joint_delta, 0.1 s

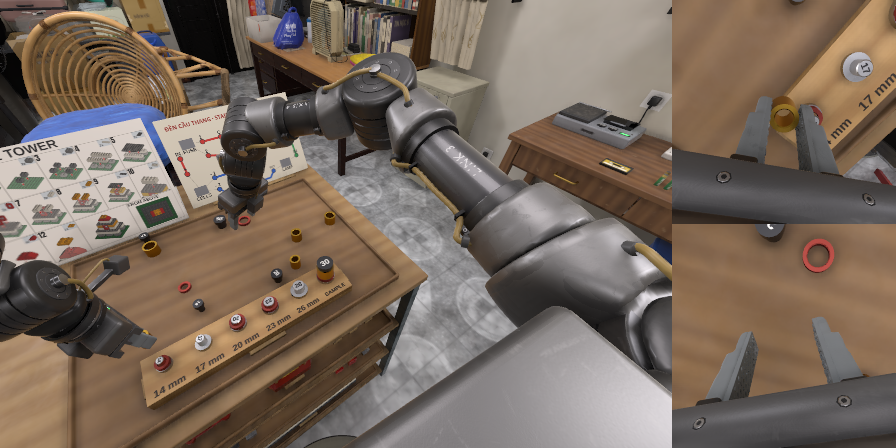R joints 101 8 -115 70 -54 6 -53, 682 -62 108, 30 18 -94, 51 -86 -1, 50. L joints 104 34 -112 123 -61 -5 -59, 467 179 98, 13 -17 -98, -83 -56 -1, 23. Torso joints 705. Base. Camera 122 -37 593, 63 -33 -71, -46 -89 0

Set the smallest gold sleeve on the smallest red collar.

R457439473318526535476500 L501490498555501483524477 B500500500
